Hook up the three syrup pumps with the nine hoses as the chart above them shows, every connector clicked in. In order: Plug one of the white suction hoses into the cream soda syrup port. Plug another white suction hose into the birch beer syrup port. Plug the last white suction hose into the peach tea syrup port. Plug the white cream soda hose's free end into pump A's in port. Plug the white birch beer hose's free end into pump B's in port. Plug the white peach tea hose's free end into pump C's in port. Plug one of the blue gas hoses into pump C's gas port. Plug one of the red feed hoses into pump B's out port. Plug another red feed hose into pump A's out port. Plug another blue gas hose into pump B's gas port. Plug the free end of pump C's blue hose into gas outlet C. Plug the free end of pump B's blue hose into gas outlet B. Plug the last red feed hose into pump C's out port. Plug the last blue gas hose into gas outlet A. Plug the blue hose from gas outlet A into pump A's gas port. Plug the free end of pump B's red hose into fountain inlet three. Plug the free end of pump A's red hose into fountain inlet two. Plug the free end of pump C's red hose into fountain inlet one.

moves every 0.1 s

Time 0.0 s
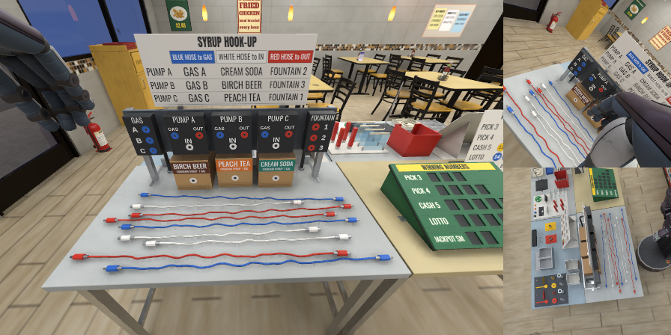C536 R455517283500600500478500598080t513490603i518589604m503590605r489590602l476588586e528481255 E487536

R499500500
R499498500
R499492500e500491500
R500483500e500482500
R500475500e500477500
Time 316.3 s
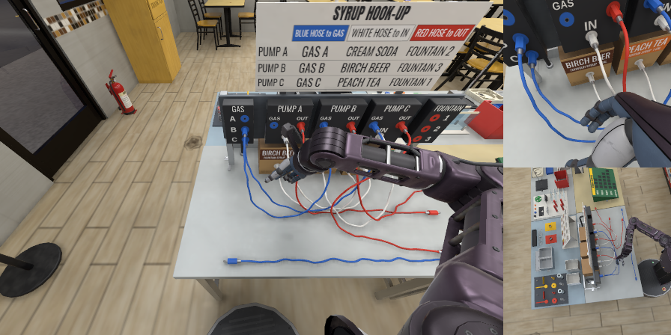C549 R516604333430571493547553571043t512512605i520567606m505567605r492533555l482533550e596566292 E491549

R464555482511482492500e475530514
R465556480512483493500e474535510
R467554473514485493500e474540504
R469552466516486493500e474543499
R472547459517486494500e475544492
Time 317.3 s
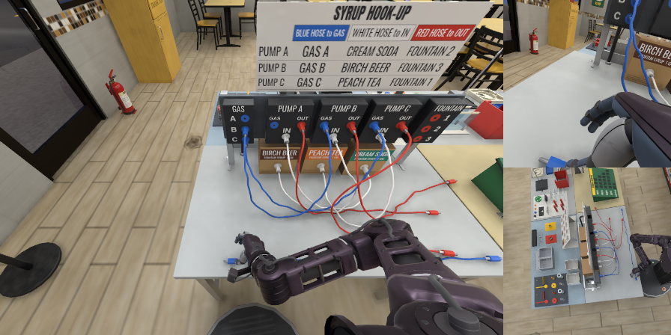C549 R492650296454589509505492600043t512512605i520567606m505567605r492533555l483533550e576604284 E491549

R511501483511495497500e512508477
R504501494
hold
hold
hold
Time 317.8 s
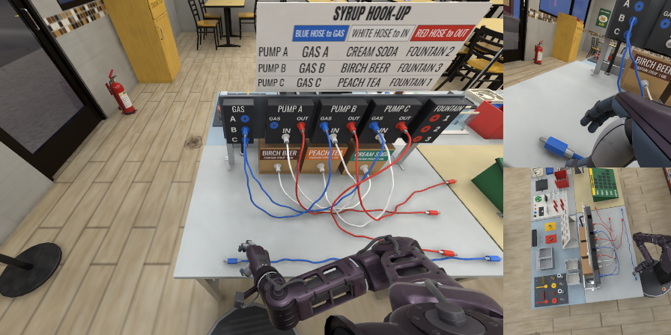C549 R495651292456588516500482598043t512512605i520567606m505567605r492533555l483533550e579607278 E491549

hold
hold
R500500501
hold
hold
R500500500
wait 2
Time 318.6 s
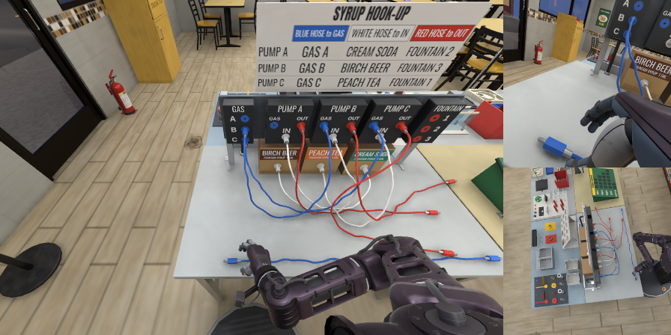C549 R495651292456588516500482598043t512512605i520567606m505567605r492533555l483533550e579606278 E491549

R495508501t500505500i500494500m500495500e497505495
R490516503e494511490
R488520503500499500500t500505500i500494500m500495500e493514486
R490518503t500504500i500493500m500495500e495512486
R493515502t500504500i500493500m500495500e496509487
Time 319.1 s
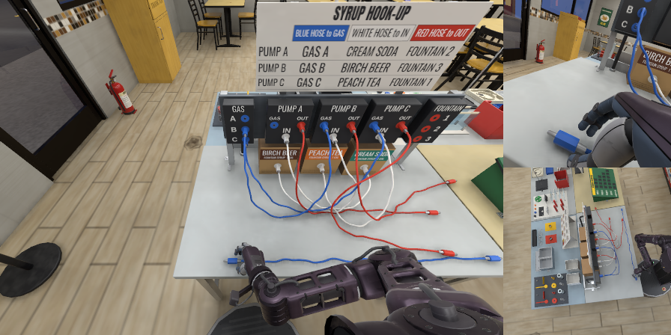C549 R491659294456589515499483598029t513518605i520558606m505560605r492533555l483533550e577611274 E491549

R495511502t500505500i500493500m500495500e496507490
R497507501t500505500i500493500m500495500e499505492
Rt500505500i500493500m500495500e500504493
Rt499504500i500493499m500495500
Rt499504500i500498499m500495500
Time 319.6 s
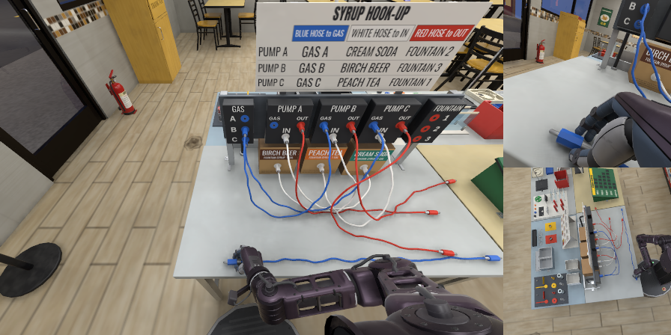C549 R490661294456588515499483598015t514523605i521550606m505553605r492533555l483533550e576613270 E491549

Rt499500500m500495500
Rm500495500
Rm500494500
Rm500494500
Rt499506499i499497499m500498499
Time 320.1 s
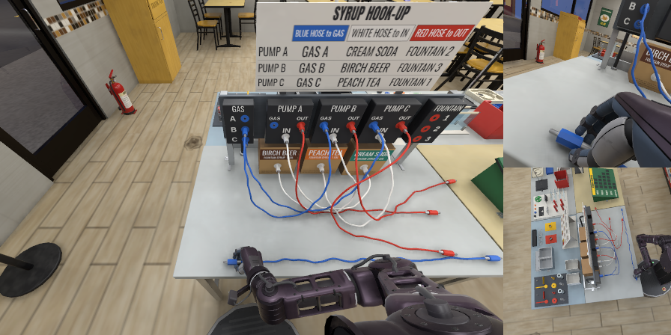C549 R490661294456588515499483598013t514523605i521550606m505546606r492533555l483533550e576613270 E491549

R499494500499501500500t500513497i499494498m500497497r500501499l500500498e502500497
R499481500498502502500t501520493i498492497m499494495r500500497e504499497
R497472507494505506500t501517495
R495473516489510511500t501513496i499494498m499493497r500500498l501500498
R494476528484514516500i499493498m500493497r500500498
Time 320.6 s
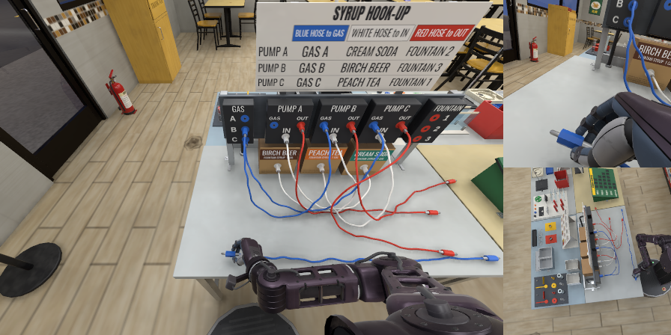C549 R489651298448585510510494599010t513525604i520550605m505547605r492534552l483533547e577612271 E491549

R496476537482516518500t501514496i499492498r500500498l501500498
R501473542481516518500t501516495i498491497m500492496r500500498l500500498e506484521
R503470542482516518500t502518494m500491496r500500498l500500498e507481522
R506466540482516518500r500500498l500500498
R507463536482516518500m499491495
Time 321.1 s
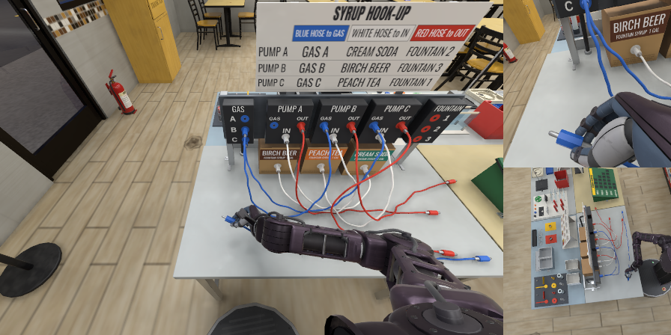C549 R489637316427568504532529590010t513525605i520549605m506547606r492533549l483533545e580605280 E491549

R509461532482515518500r499501498l500501499
R509459529481515518500
R510460527481516517500
R509461526481516517500e506484511
R507464527482516518500r500501499l500501499e504485511
